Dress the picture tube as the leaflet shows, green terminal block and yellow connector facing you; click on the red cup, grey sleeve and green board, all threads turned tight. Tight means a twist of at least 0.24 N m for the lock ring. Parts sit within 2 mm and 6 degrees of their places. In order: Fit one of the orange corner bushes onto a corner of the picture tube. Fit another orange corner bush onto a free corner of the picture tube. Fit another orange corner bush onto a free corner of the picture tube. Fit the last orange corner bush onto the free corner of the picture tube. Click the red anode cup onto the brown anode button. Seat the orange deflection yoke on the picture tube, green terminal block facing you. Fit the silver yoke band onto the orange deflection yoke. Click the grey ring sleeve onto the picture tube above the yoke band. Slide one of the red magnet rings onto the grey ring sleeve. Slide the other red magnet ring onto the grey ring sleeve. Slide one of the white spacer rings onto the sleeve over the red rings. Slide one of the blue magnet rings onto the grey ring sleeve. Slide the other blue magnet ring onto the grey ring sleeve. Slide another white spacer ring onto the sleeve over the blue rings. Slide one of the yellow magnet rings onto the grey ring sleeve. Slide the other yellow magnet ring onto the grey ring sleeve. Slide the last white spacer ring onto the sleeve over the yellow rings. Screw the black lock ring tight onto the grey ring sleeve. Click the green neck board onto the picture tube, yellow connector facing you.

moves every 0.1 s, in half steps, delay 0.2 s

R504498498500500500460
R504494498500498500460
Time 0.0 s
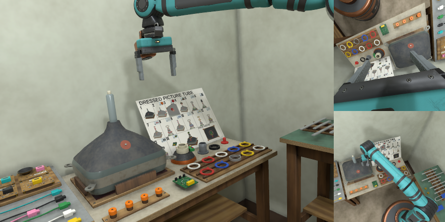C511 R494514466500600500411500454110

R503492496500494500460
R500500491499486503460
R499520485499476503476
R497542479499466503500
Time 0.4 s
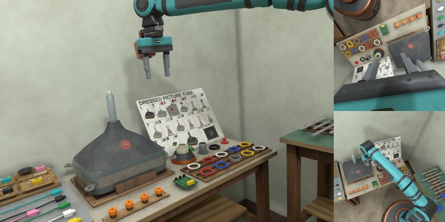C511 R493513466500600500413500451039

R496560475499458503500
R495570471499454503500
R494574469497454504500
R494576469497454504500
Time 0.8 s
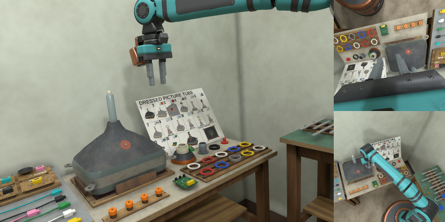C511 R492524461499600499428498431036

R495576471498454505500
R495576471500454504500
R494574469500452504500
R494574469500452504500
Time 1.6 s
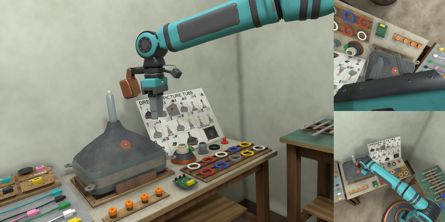C511 R490551452496600497475496403036

R493576470499454507500
R493576470501454506500
R495576471501454506500
R495576471501454506500
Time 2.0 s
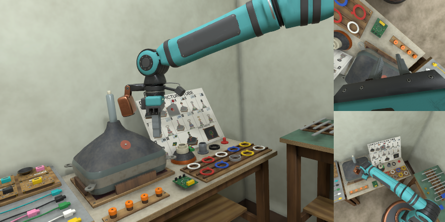C511 R488562447494600495499495400036

R495576471501454506500
R495578471501454506500
R495580473501452506500
R496580475501454506500
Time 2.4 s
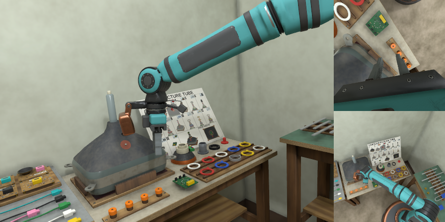C511 R487576442492600494526497404036

R496582480503456505500
R498572483503462505500
R499558489502470504500
R501540493501480502500
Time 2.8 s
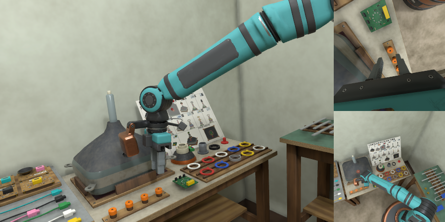C511 R486590439491599493550499414036

R503524496501488502500
R502512499
hold
hold
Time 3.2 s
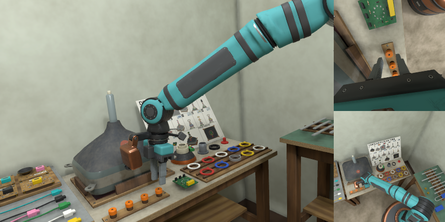C511 R486596438490599493558500419036

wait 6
R504494498
hold
hold
hold
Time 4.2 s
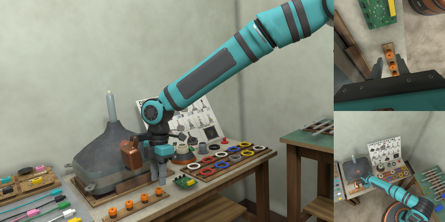C511 R486596438490599493558500419036

R502500499
R504512498
R504524498
R504534498
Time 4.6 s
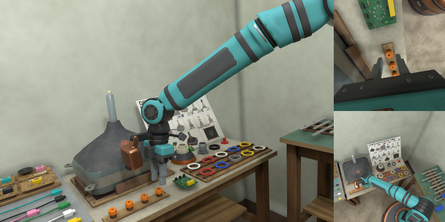C511 R486596438490599493558500419036

R502536499
R502526499
hold
hold
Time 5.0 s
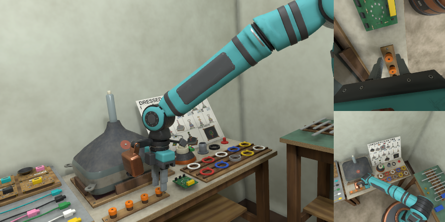C511 R486602438490599493558500419036

R502498499498500501478
hold
hold
hold
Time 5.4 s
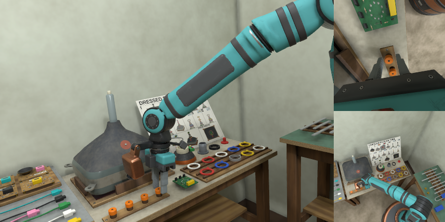C511 R486603438490599492558500419036

hold
hold
R502494499
R502484499
R504470503
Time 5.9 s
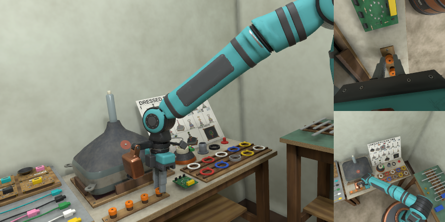C511 R486603438490599492558500419022

R510452518
R515442540
R525434571
R532434596
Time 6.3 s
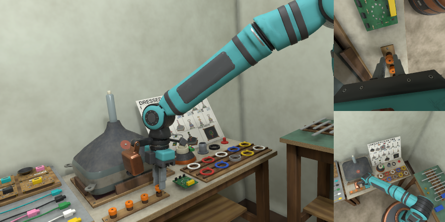C511 R487598439490599492558500419022

R539436613
R540436619502500499500
R542438618
R539442613
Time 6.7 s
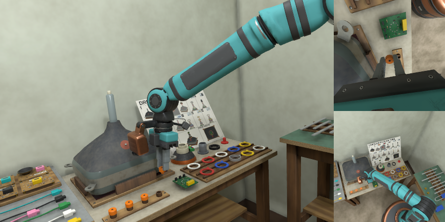C511 R492586458490599492558499419022

R534456595
R526474572
R517492543
R510502522
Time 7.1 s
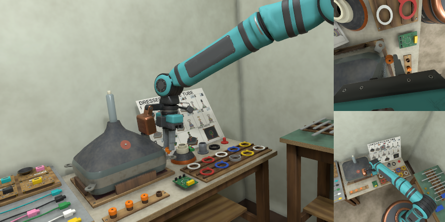C511 R498578475490599492558499419022

hold
hold
hold
hold
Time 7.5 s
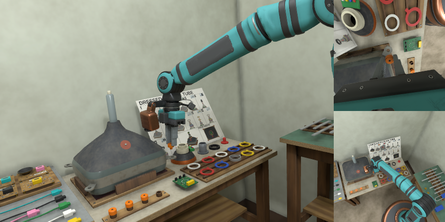C511 R499579478490599493558500419022

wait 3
R503508501
R504520503
R505534504
R505542504
R504540503
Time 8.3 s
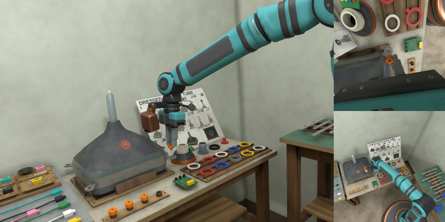C511 R499582478490599493558500419022

R503532501
R504516498
hold
hold
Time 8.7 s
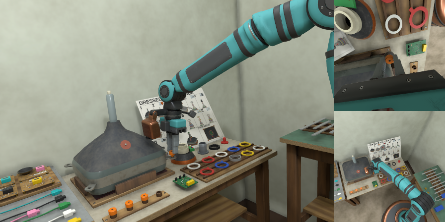C511 R499588478490599493558500419022

hold
hold
R500504500
R500508500
R500508500
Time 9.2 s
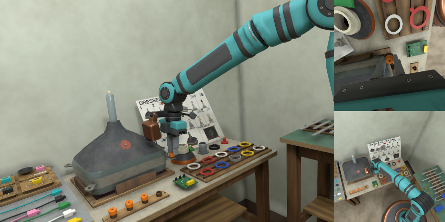C511 R499588478490599493558500419022

R502502499500500500510
R502500499501500502507
hold
hold
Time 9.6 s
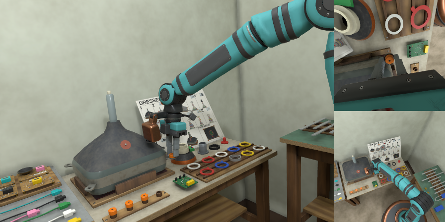C511 R499590478490599493558500419030

R502494499500500500500
R502484499
R502470499
R499444498
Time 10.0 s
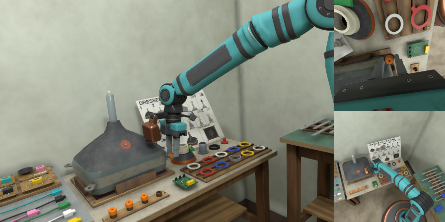C511 R499589478490599493558500419029

R496424493
R491420487502498499500
R484432475
R467458452503498496500
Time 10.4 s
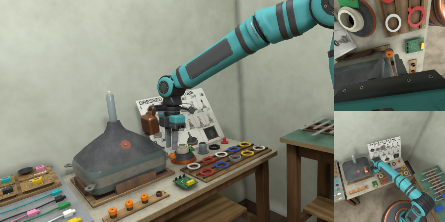C511 R498579477490599493558500419029

R449482427503496496507
R435506410503496496500
R430522401503496496500
R428530398503496496500
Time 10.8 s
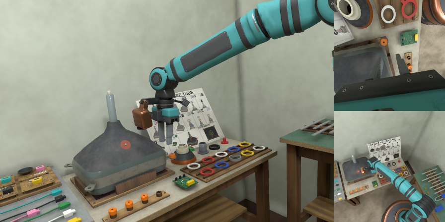C511 R491574467493600495560500420036

R428534398503496496500
R428534398503496496500
R428534398504496498500
R427532396504496498500
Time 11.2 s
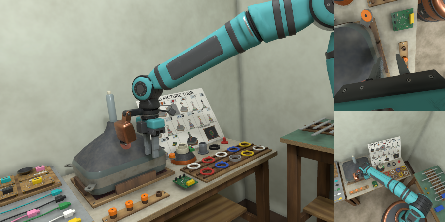C511 R477581448496600497562500422036

R427534396503496496500
R427534396
R428534398501496497500
R431534403501496497500
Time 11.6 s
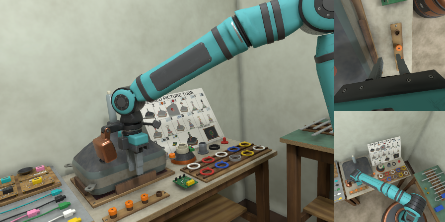C511 R464587431498600499563500423036

R437532409501496497500
R450532429502498499500
R467530447502498499500
R482522471
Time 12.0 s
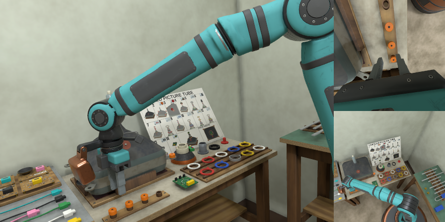C511 R455593418500600500565500424036

R493514488
hold
R502500499
hold
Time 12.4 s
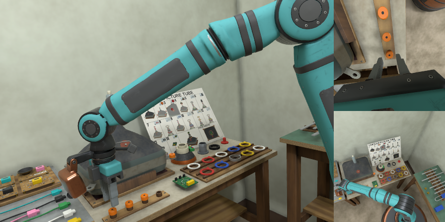C511 R452596414500600500565500424036

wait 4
R502512499
R504526498
R504538498
R504536498
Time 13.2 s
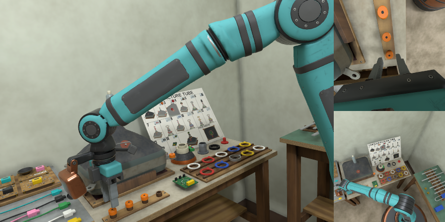C511 R452598414500600500565500424036

R502524499
hold
hold
R502498499500500500478
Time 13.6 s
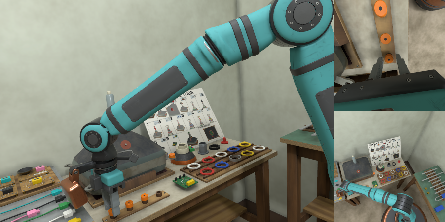C511 R452603414500600500565500424036

hold
hold
hold
R503496501
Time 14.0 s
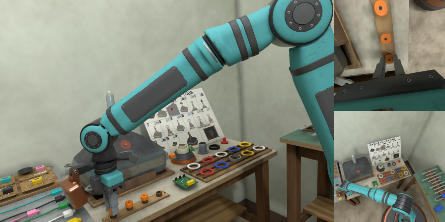C511 R452603414500600500565500424022

R503484501500500500490
R501470502
R489448508
R473434522
R450422538
R433416552
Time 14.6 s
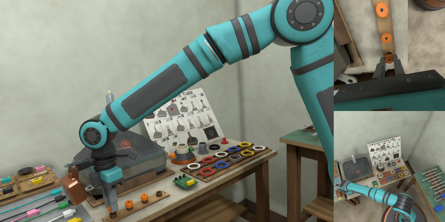C511 R451598415500600500565500424022

R425416559
R425422559
R436440551
R451462540
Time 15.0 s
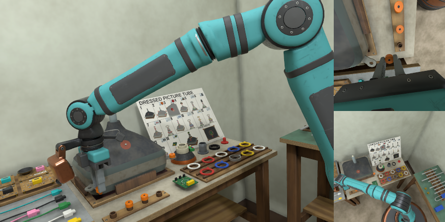C511 R439583424500600500565499424022

R470484525
R485496510
R496500502
hold
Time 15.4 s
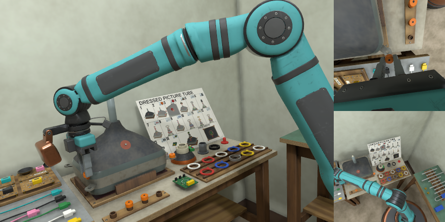C511 R432579430500600500565500424022

hold
hold
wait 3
R503508501
R505520502
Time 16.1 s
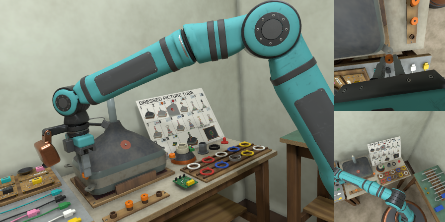C511 R432579430500600500565500424022

R506534503
R505540502
R504538503
R503530501
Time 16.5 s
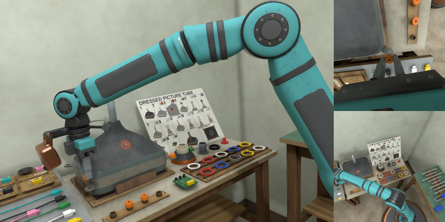C511 R432583430500600500565500424022

R503516501
hold
hold
hold
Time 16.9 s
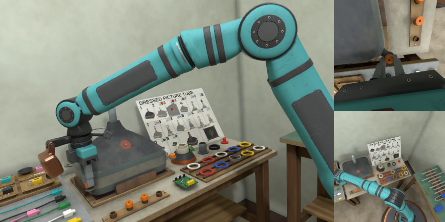C511 R432589430500600500565500424022

R502502499
R502506499
hold
R504502498500500500510
R504498498501500502507
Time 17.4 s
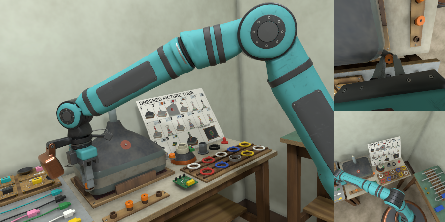C511 R432590430500600500565500424022

hold
hold
R502496499
R502484499
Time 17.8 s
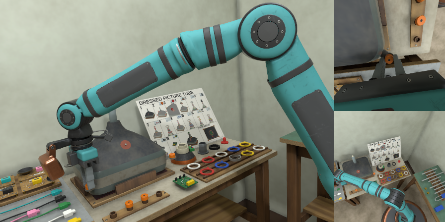C511 R432590430500600500565500424029

R500470500
R498446496
R499434494
R507438492499502498500
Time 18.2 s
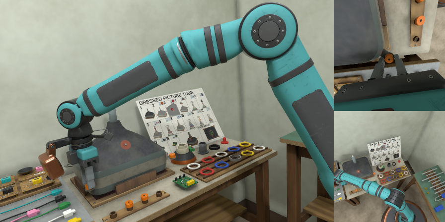C511 R432586430500600500565500424029

R520458491501504497500
R545492487503506496500
R571518480504510495507
R596540475505512493500
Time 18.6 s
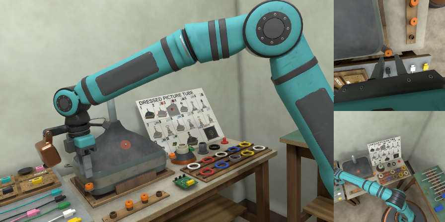C511 R433579429501600500564500424029

R610550472505516493500
R612554471505516493500
R606554472505514493500
R582548478505512493500
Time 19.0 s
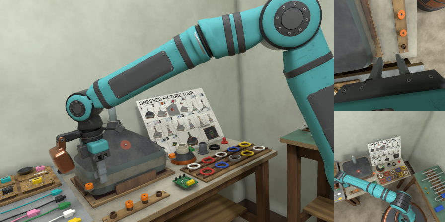C511 R449586425504600503559500419036

R558542485
R532530492503504496500
R518518495
hold
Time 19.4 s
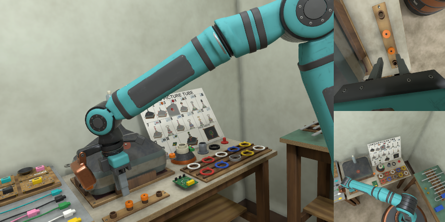C511 R462594422508600505553500415036

hold
hold
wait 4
R502510499
R502524499
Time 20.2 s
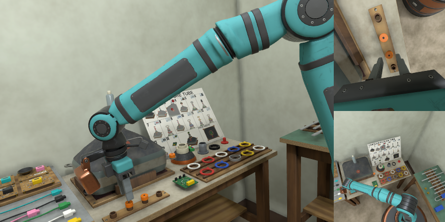C511 R463596421509599506553500415036

R503536501
R503536501
R503524501
hold
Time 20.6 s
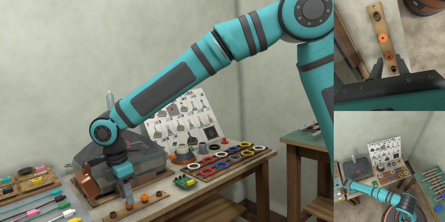C511 R463601422509599506553500415036

R502502499
R502498499500502500478
hold
hold
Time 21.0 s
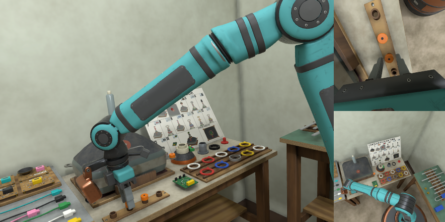C511 R463603422509599506553500415023

hold
R502494499
R502484499
R502464499
R496432502
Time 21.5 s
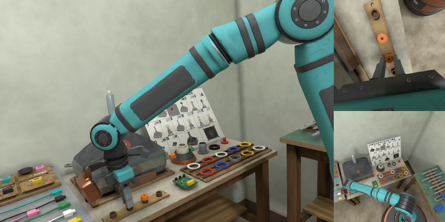C511 R463603422509599506552500415022

R489402506
R472384515
R453382526
R425398538
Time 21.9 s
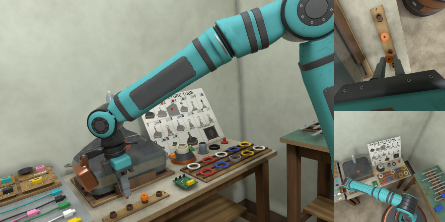C511 R461589422509599506552500415022

R405418552
R393438563
R390454574
R389468581
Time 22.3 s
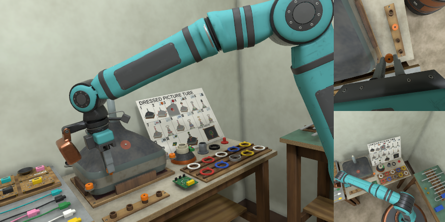C511 R444573431509599505552500415022

R391480589
R394490594
R399498598
R402506601
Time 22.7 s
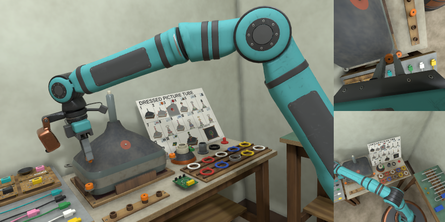C511 R428570444509599505552500415022

R407512605
R410518606
R411520608
R411522605
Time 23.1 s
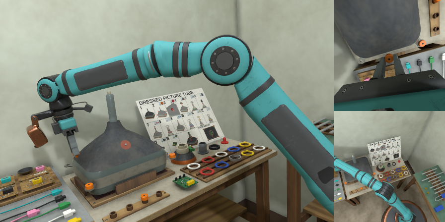C511 R411572461509599505552500415022

R418522600
R433524582
R452526558
R475520534
